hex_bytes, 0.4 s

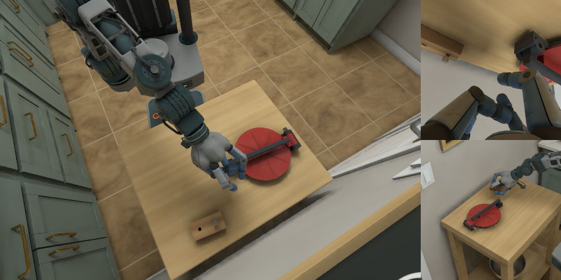R 47 556 107, 52 68 -52, 86 -38 35, 0, tips 0 28 121, 29 0 157, 0 28 158, -29 0 157. Camera 662, -2 93 38, 100 2 0

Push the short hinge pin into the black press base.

64D51689767A843E3CFFF800800800800800800800800800800800800
